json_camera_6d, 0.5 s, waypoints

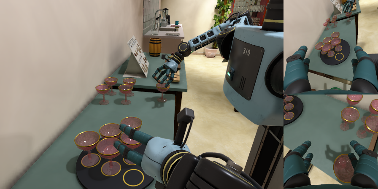R 106 -82 1089, -62 78 11, -35 -40 85, 96, tips 19 -56 131, 19 56 131, -19 56 131, -19 -57 131. L 18 108 406, -27 -1 96, 91 31 26, 112, tips 19 66 131, 19 -66 131, -19 -66 131, -19 66 131. Base. Camera 544, 2 -91 -42
{"right": {"position": [0.106, -0.082, 1.089], "rotation": [-0.707, -0.483, -0.517, -0.347, -0.400, 0.848], "gripper": 0.096, "thumb": [0.019, -0.056, 0.131], "index": [0.019, 0.056, 0.131], "middle": [-0.019, 0.056, 0.131], "ring": [-0.019, -0.057, 0.131]}, "left": {"position": [0.018, 0.108, 0.406], "rotation": [0.306, -0.949, 0.073, 0.914, 0.314, 0.258], "gripper": 0.112, "thumb": [0.019, 0.066, 0.131], "index": [0.019, -0.066, 0.131], "middle": [-0.019, -0.066, 0.131], "ring": [-0.019, 0.066, 0.131]}, "base": [0.000, 0.000, 0.000]}

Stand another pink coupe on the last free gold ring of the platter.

{"right": {"position": [0.135, -0.092, 1.156], "rotation": [-0.741, -0.511, -0.435, -0.233, -0.412, 0.881], "gripper": 0.096, "thumb": [0.019, -0.056, 0.131], "index": [0.019, 0.056, 0.131], "middle": [-0.019, 0.056, 0.131], "ring": [-0.019, -0.057, 0.131]}, "left": {"position": [0.018, 0.108, 0.406], "rotation": [0.305, -0.949, 0.073, 0.914, 0.314, 0.258], "gripper": 0.112, "thumb": [0.019, 0.066, 0.131], "index": [0.019, -0.066, 0.131], "middle": [-0.019, -0.066, 0.131], "ring": [-0.019, 0.066, 0.131]}, "base": [0.000, 0.000, 0.000]}
